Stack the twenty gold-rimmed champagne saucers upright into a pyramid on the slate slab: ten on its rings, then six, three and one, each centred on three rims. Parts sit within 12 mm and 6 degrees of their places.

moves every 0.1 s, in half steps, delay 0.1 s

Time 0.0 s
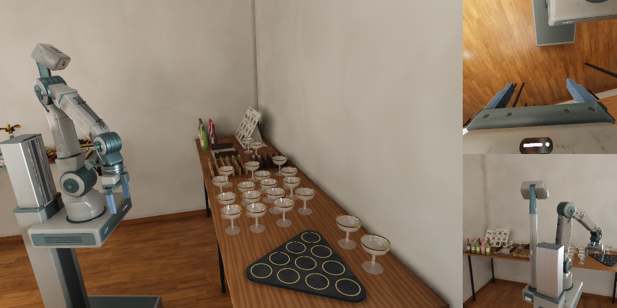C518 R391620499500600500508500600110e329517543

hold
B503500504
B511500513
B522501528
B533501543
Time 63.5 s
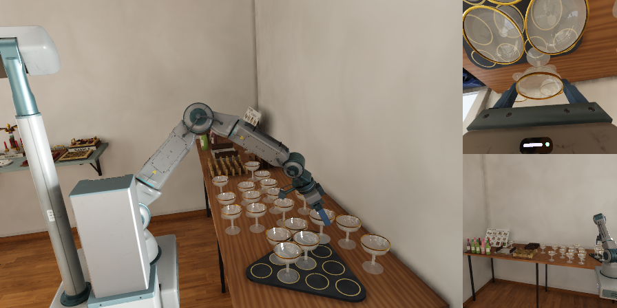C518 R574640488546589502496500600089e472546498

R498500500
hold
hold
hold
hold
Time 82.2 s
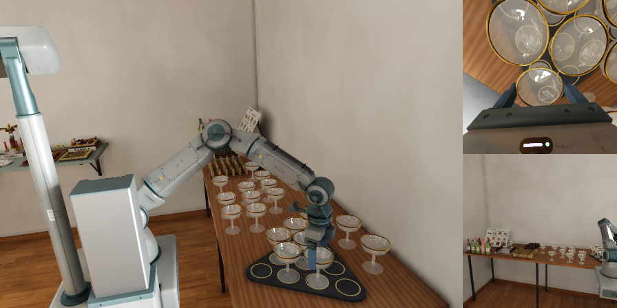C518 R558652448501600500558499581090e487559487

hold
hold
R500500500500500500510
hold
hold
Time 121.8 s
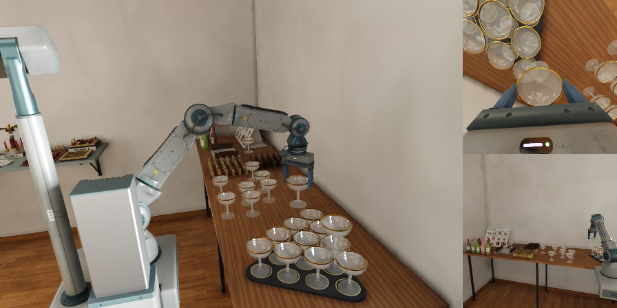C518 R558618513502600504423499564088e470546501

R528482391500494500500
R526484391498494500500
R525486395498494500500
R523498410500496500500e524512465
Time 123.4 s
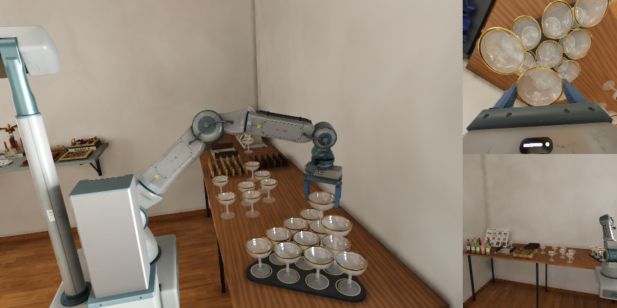C518 R568618474502600504418499558088e480549484

R500536498
R500534500
R500526502
R500516502
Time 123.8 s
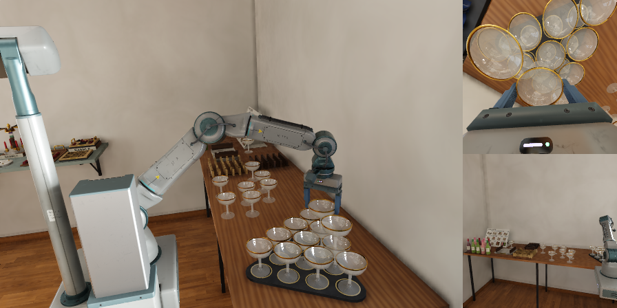C518 R568624474502600504418499558088e481550484

R498508500
R498504500
R500500500
hold
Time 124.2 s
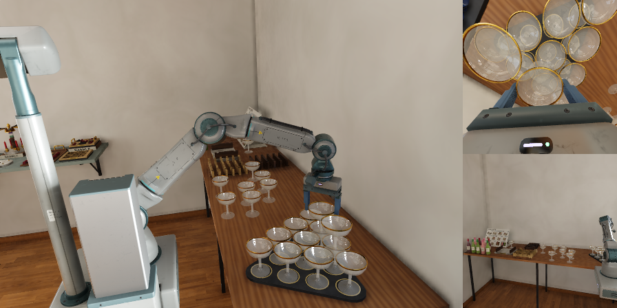C518 R568626474502600504418499558088e481551485

hold
R500500500500500500512
hold
hold
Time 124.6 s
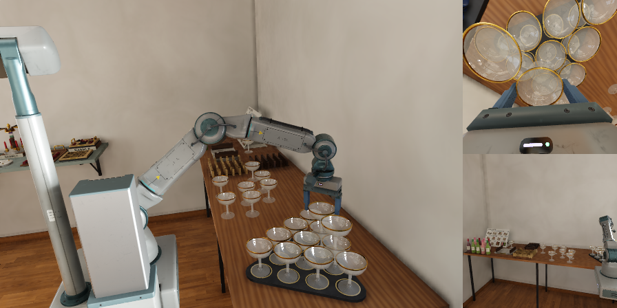C518 R568626474502600504418499558100e482551485

hold
R500494500
R500486500
R498468502
R495446507
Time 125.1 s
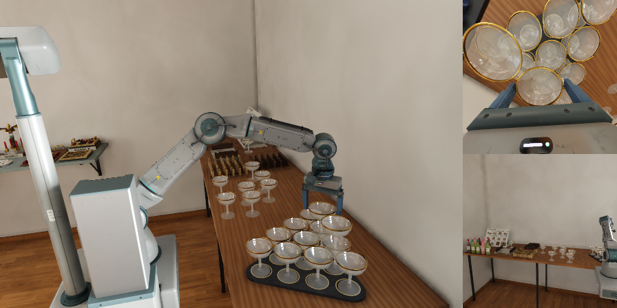C518 R568624474502600504418499558100e481550484

R487442528
R473460554498502500500
R463480581498502500510
R454496596
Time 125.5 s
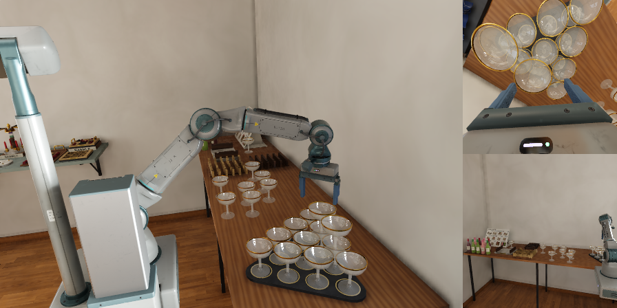C518 R564615482502600503419500559100e475545489

R451506602500500502500
R451516602
R451522602500502502500
R451524602
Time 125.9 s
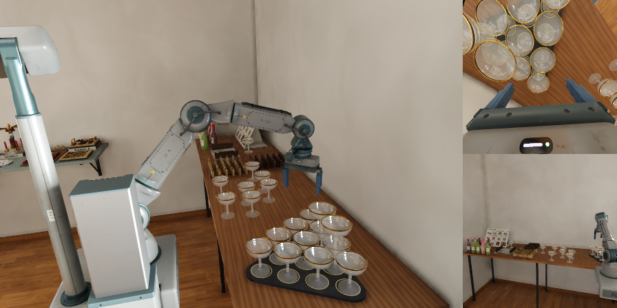C518 R554617503501600503419500559110e466541497

R451526602498502500500e466498549
R451526602e468502549
R451526602500502502500e472504546
R452526600500502502500
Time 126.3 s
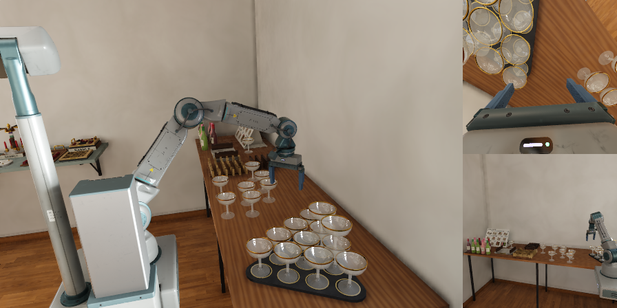C518 R546621522502600502420500560110e461541505

R452528600500502502500
R451528602
R452526600500502500500
R452526600
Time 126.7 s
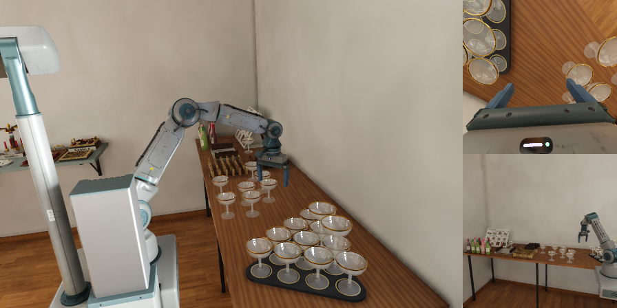C518 R536627543501600501421500561110e456543514

R451526602500502502500
R451526602
R452528600
R452526600500502500500
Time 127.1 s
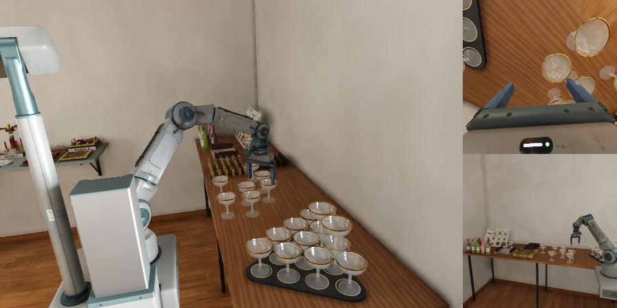C518 R524633566500600501422499562110e451549525

R451526602
R453528602500502500500
R460532587
R469538566
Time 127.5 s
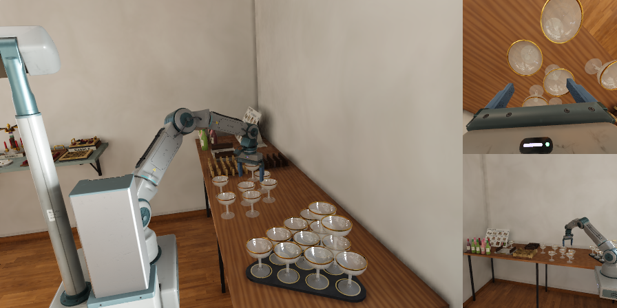C518 R514639587500600500423500563110e448558535

R479536541
R489528520
R495514507
R498506502500500502500
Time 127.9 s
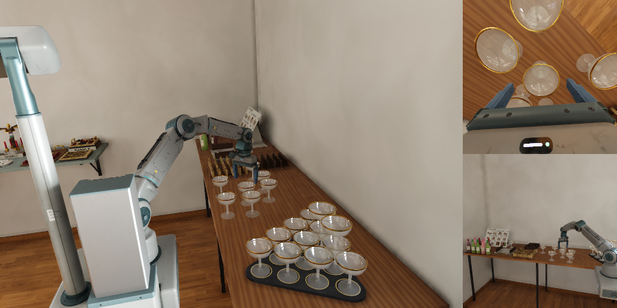C518 R511646595500600500423500563110e448562538

hold
R502500500500500500500
hold
R500508502
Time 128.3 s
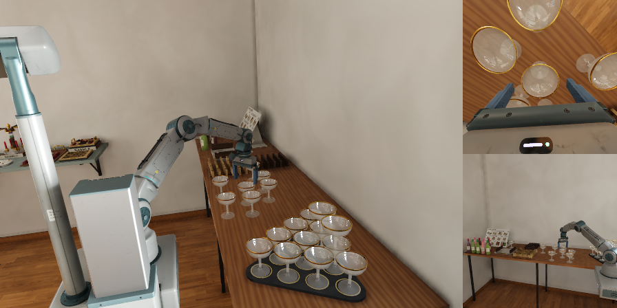C518 R511646595500600500423500563110e448563539

R499524504
R499536506
R499540504
R500534502
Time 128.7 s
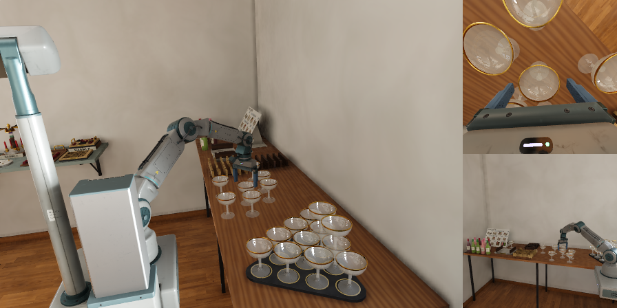C518 R510651596500600500422500563110e449564540

R500522502
R500508500500500500473
hold
hold
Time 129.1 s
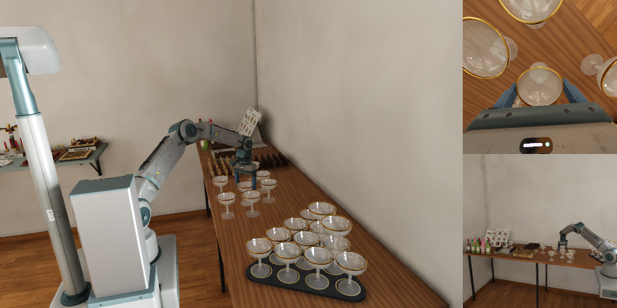C518 R510655596500600500422500563089e449567541

R500498500
hold
R500498500500500500490
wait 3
R500490500
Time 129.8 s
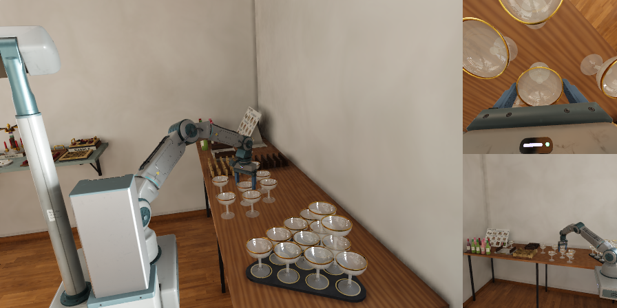C518 R510655596500600500422500563089e449567541

R500478498
R501454492
R500430488e486468486
R501408480500502500500
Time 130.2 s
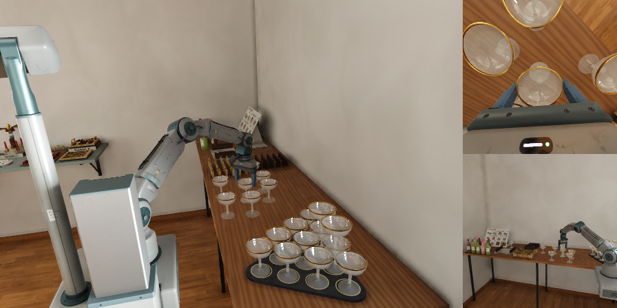C518 R511646595500600500423500563089e448562539

R500398474500504500500
R502396462500504500500
R502406450500504500500
R504432428500508500500
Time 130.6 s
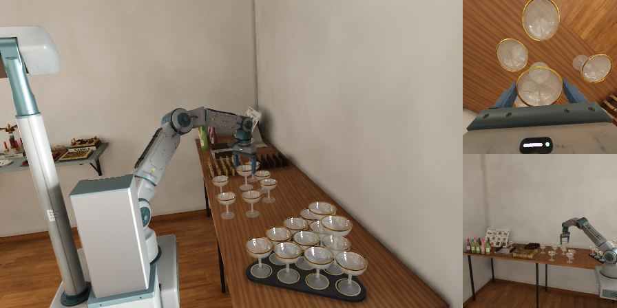C518 R511626588500600501424499565089e445551531

R505458408498512500500
R507476394498514500500
R508484390500514500500
R510490388500516500500
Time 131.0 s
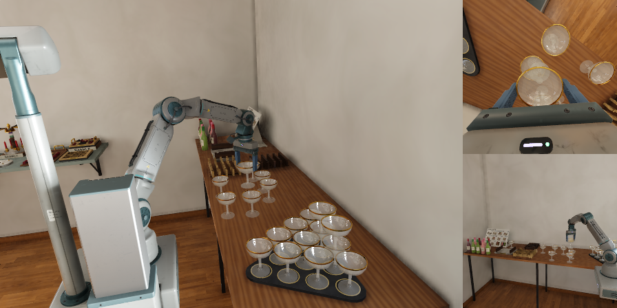C518 R512620567500600501431500572089e441539520

R512490388498516500500
R516490389498518500500
R518490389500518500500e493474458
R520490390500518500500
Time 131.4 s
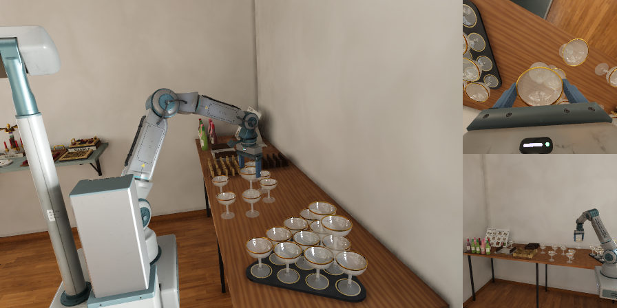C518 R515618543500600501441500580089e439532509

R523490392500518500500
R527490393498518500500
R531490394498518502500
R535490394500520500500
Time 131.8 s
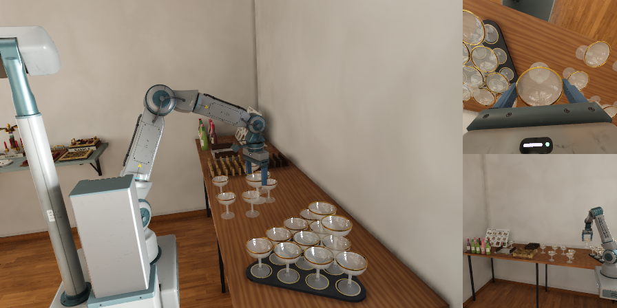C518 R520616521500600500452500588089e440528501

R537492395500520500500
R539490395500518500500
R543490398498518500500
R547492398498518500500
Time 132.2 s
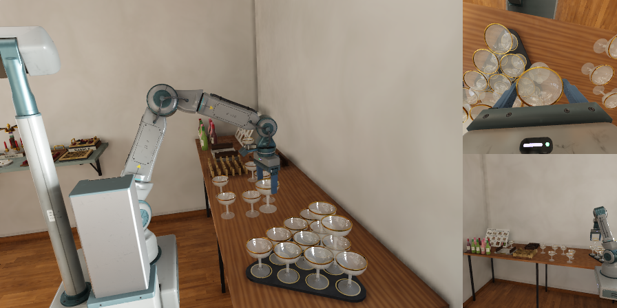C518 R527614501500600501462499593089e443528497

R549492398500516500500
R550490401500516500500
R550490401500516500500
R552494401500514500500
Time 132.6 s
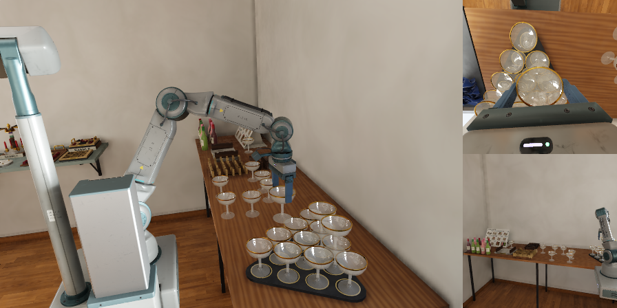C518 R539612478499600500476499597089e455532492

R552498405500512500500
R543508422498510500500
R534516443498506498500
R520518467500504498500
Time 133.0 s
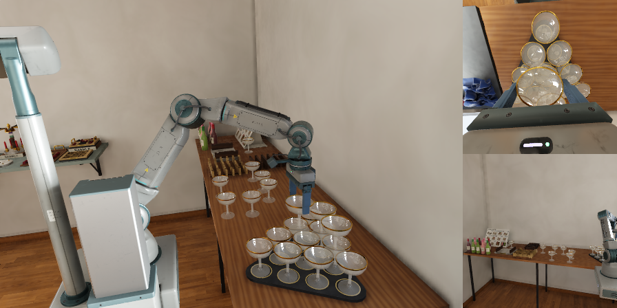C518 R548614461499600500483500598089e466538487

R509514483
R503508494
hold
hold
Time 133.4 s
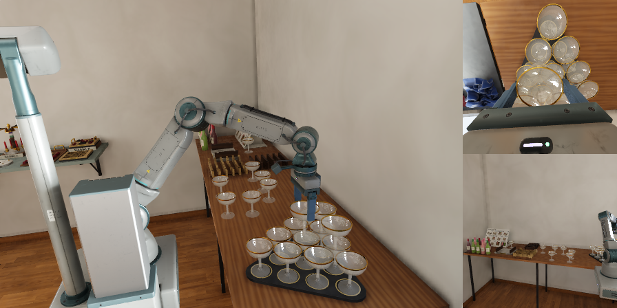C518 R549616459500600500483499599089e468539486

hold
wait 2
R500508500
R500518502
R502530502
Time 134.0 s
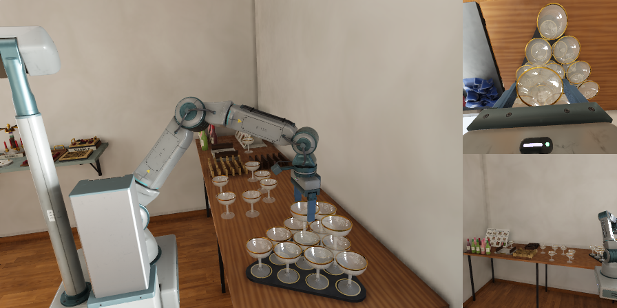C518 R549618459500600500483500599089e469539487

R500536502
R500534500
R498526500
R500518500
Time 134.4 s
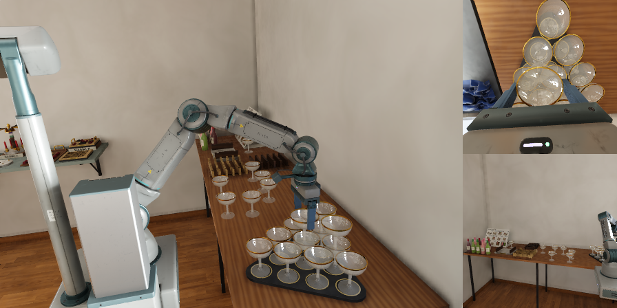C518 R550625459500600500483500599089e470541487

R500510500
hold
hold
R500500500500500500510
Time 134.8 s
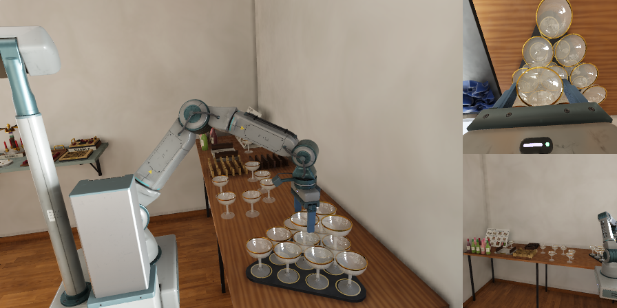C518 R550626459500600501483499599089e471541487

hold
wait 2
R500498500
R500490500
R498476502
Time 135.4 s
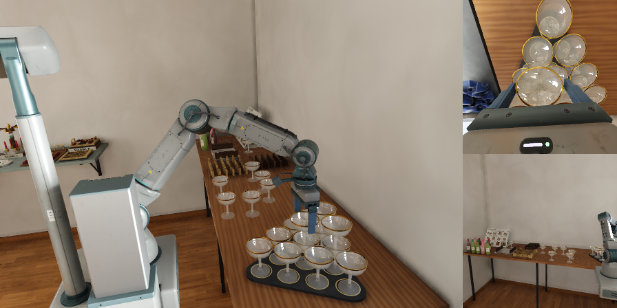C518 R550626459500600501483499599099e471541487

R497456508
R493442519e480486511
R484450546e470482522
R477470577498498500511
